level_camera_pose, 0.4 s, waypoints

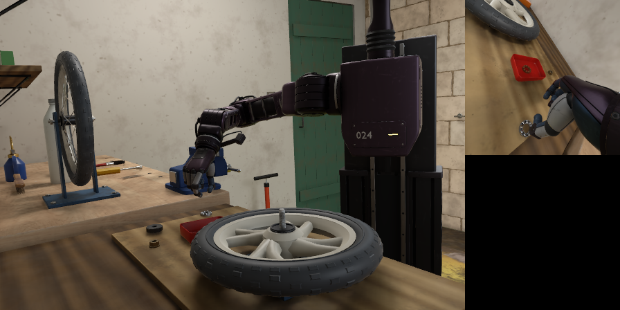R -81 210 900, 0 100 0, -43 0 -90, 21, tips 14 16 91, 14 62 92, 5 37 62, -8 34 55, -18 33 50. Base. Camera 278, -1 12 99, 100 6 0
R480552475500600500457500410021t500500500i500500500m500500500r500500500l500500500 B500500500

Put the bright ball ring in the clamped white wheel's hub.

R479556481500600499456500410021
